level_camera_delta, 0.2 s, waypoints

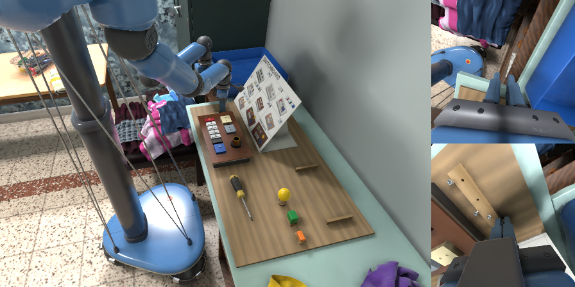R 34 849 1133, 0 100 0, 11 0 99, 7. L -54 809 1288, 0 100 0, 92 0 40, 17. Base. Camera 1681, 0 69 72, 100 0 0

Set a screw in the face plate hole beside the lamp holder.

R500491499500500500498 L500500500500500500500 B500500500
